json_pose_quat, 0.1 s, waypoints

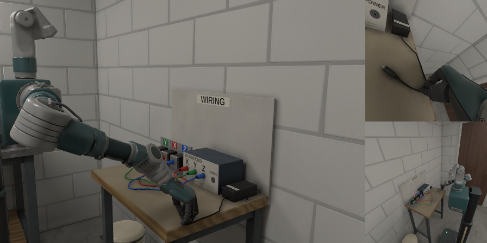R 336 -526 16, 5 3 -100, 70 -71 1, 0, tips 11 49 123, 21 49 125, 4 59 125, -13 48 121, -28 50 109. Base. Camera -236 -1168 459, 65 74 -16, 75 -66 1
{"arm": {"position": [0.336, -0.526, 0.016], "rotation": [0.007, -0.925, -0.378, -0.028], "gripper": 0.000, "thumb": [0.011, 0.049, 0.123], "index": [0.021, 0.049, 0.125], "middle": [0.004, 0.059, 0.125], "ring": [-0.013, 0.048, 0.121], "little": [-0.028, 0.050, 0.109]}, "base": [0.000, 0.000, 0.000]}

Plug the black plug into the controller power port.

{"arm": {"rotation": [0.008, -0.924, -0.382, -0.025], "gripper": 0.018, "thumb": [0.015, 0.024, 0.125], "index": [0.022, 0.072, 0.127], "middle": [0.004, 0.076, 0.126], "ring": [-0.014, 0.072, 0.123], "little": [-0.030, 0.072, 0.112]}}
